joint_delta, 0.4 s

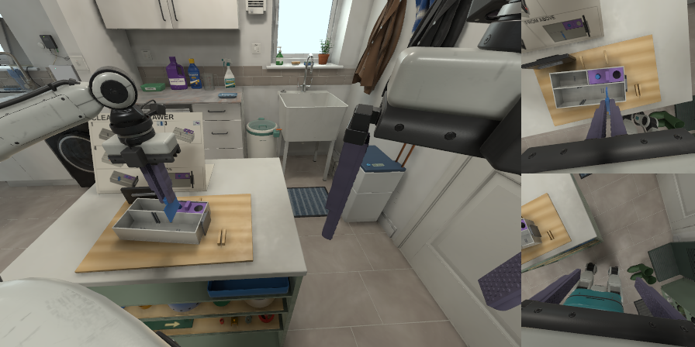R joints 131 20 -87 104 -48 97 -93, 302 -33 325, 0 0 -100, 0 -100 0, 128. L joints 9 90 9 119 99 -104 58, 335 416 166, 3 -3 -100, 46 -88 4, 9. Torso joints 373. Base. Camera 146 42 496, 71 38 -60, 48 -88 0

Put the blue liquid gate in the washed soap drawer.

R498499498502498498501500 L257390803469410382383492 T502 B500500500
